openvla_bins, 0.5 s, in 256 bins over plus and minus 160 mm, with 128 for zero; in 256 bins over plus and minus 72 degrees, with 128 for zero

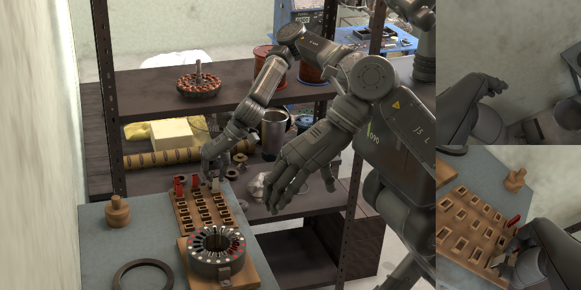R -8 96 1628, 0 86 50, -97 12 -22, 4, tips 15 32 124, 16 60 125, 6 44 70, -10 40 62, -21 39 56. L 137 81 919, 0 87 50, 94 -17 29, 96, tips 15 12 123, 21 -106 124, 4 -106 125, -13 -107 122, -28 -104 102. Camera 964, 0 -86 -50

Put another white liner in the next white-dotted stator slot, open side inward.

124 88 71 124 125 120 0 128 128 128 128 127 128 128 128 123 128 129 124 127 128 126 129 128 128 128 128 128 255 128 128 128 128 128 128 128 128 128 128 128 128 128 128 128
